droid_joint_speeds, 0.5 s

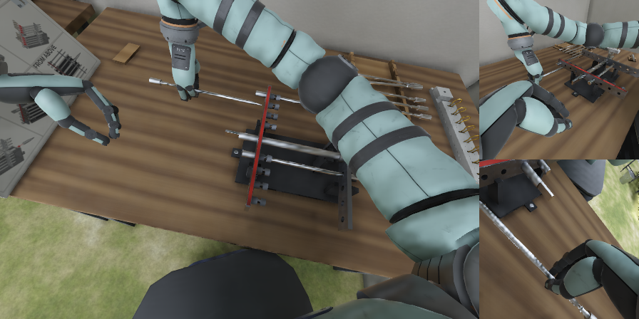R joints 93 24 -45 68 140 -142 -39, 573 -26 79, 35 -14 -93, -84 40 -37, 5, tips 14 30 104, 18 47 106, 4 47 105. L joints 76 80 -44 120 147 -69 40, 417 115 160, -57 -39 -72, -66 74 12, 3, tips 13 -32 105, 18 -47 105, 3 -47 105. Torso joints 130. Base. Camera 214 -19 413, 42 -18 -89, -24 -97 7

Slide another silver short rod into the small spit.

[0.02, 0.10, -0.11, 0.09, 0.06, 0.09, -0.04, 1.00, 0.000, 0.000, 0.000, 0.000, 0.000, 0.000, 0.000, 0.000, 0.000, 0.00, 0.00, 0.00, 0.00, 0.00, 0.00, 0.00, 0.96, 0.000, 0.000, 0.000, 0.000, 0.000, 0.000, 0.000, 0.000, 0.000, 0.001, 0.000, 0.000, 0.000]
